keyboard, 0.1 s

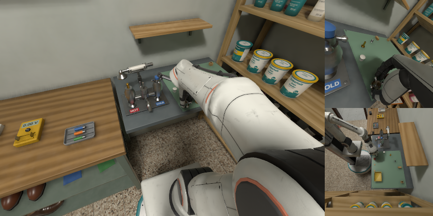R 133 526 512, 0 100 0, 56 0 83, 44, tips 21 33 176, 34 99 178, 9 97 178, -14 59 83, -31 58 75. Base. Head -17 49. Camera 1416, 0 75 66, 100 0 0

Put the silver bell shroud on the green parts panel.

> r2 z2 thumb 0 -2 0 index 0 2 0 middle 0 3 0 little 0 -1 -1
